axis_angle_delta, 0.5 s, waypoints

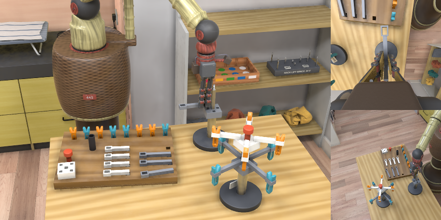R 560 473 188, 1 0 -100, -99 -15 -1, 11. Camera 1973 252 1059, -84 5 -54, 6 100 0

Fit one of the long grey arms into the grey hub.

position: -0.1 0.0 -1.6; gripper: 0.7
